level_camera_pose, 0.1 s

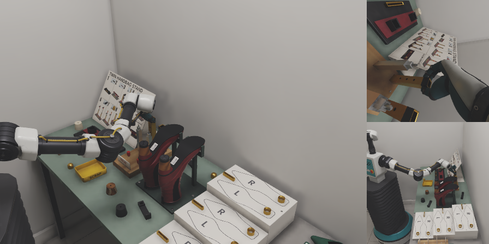R -159 896 1490, 42 82 40, -69 0 73, 20, tips 16 28 124, 25 64 125, 6 64 125, -10 40 60, -21 40 54. Base. Camera 1076, 0 52 85, 100 0 0
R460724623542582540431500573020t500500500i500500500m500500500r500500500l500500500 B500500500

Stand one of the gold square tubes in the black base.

R460714622542582540431500573006t502524491i498487496m499488495r500501498l500500499
